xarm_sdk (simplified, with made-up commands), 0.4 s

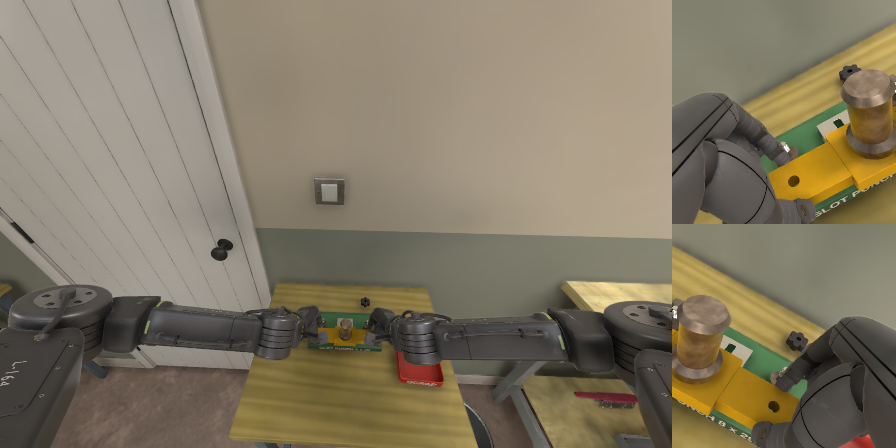R 463 -71 94, 0 31 -95, 100 0 0, 16, tips 13 19 104, 12 57 105, 6 38 53, -8 36 47, -18 35 42. L 462 56 94, 0 -31 -95, -100 0 0, 17, tips 12 -18 104, 12 -57 105, 6 -38 53, -8 -36 47, -18 -35 43. Base. Camera 142 3 672, 81 3 -59, 4 -100 0
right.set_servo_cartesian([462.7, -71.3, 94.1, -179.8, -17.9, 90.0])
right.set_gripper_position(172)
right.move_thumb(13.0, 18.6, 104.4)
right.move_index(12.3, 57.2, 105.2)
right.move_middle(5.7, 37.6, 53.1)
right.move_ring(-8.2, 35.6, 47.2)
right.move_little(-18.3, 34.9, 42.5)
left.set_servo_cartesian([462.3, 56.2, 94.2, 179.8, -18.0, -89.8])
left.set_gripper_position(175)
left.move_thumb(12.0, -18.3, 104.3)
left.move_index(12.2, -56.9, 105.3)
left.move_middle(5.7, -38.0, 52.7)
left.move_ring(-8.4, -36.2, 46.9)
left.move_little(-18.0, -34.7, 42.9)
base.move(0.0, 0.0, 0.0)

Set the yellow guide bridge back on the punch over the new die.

right.set_servo_cartesian([520.1, -71.6, 89.1, -180.1, -17.9, 89.7])
right.set_gripper_position(14)
right.move_thumb(15.5, 41.2, 97.4)
right.move_index(16.6, 35.5, 97.4)
right.move_middle(5.7, 37.7, 53.0)
right.move_ring(-8.3, 34.9, 47.9)
right.move_little(-18.0, 34.9, 42.4)
left.set_servo_cartesian([520.1, 56.7, 88.3, 180.0, -18.1, -89.9])
left.set_gripper_position(16)
left.move_thumb(14.1, -42.2, 96.4)
left.move_index(16.2, -34.4, 96.7)
left.move_middle(5.8, -38.0, 52.6)
left.move_ring(-8.9, -35.7, 47.2)
left.move_little(-17.7, -34.7, 43.0)
base.move(0.0, -0.2, 0.0)
